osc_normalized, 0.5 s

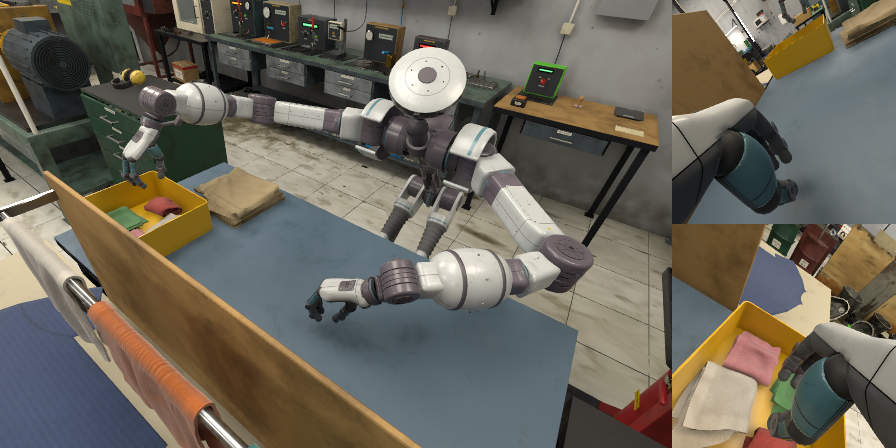R 849 -626 198, -6 1 -100, 100 -3 -6, 47, tips 21 24 153, 30 92 155, 5 92 155. L 826 122 65, 8 -19 -98, -42 89 -21, 24, tips 22 -36 153, 30 -80 154, 6 -81 154. Base. Camera 1312 462 825, -65 -45 -61, -60 80 5

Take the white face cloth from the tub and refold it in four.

[-0.202, -0.123, 0.034, -0.009, 0.040, -0.082, 0.16, -0.001, -0.006, 0.000, 0.000, 0.000, 0.000, 0.000, 0.012, 0.000, 0.000, 0.000, 0.000, 0.000, 0.000, 0.000, 0.60, 0.000, 0.000, 0.000, 0.000, 0.000, 0.000, 0.000, 0.000, 0.000, 0.000, 0.000, 0.000]
